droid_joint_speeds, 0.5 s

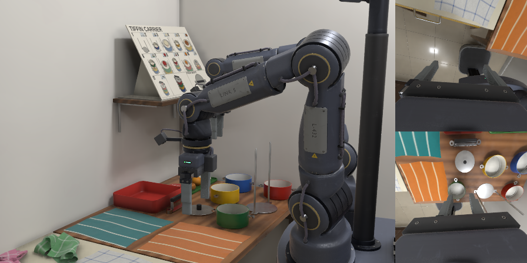R joints -5 18 -9 81 -18 80 4, 471 -308 299, 1 -1 -100, -9 -100 1, 39. L joints -23 0 -16 116 -21 68 16, 339 238 247, 0 0 -100, 0 -100 0, 110. Torso joints 517. Base. Camera -59 1303 625, 34 -92 -18, -94 -35 1

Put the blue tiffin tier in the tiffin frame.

[-0.01, -0.01, 0.00, 0.01, 0.00, 0.00, 0.01, 0.64, 0.00, -0.01, 0.00, 0.01, 0.00, 0.00, -0.01, 0.00, 0.000, 0.096, -0.239, -0.157]
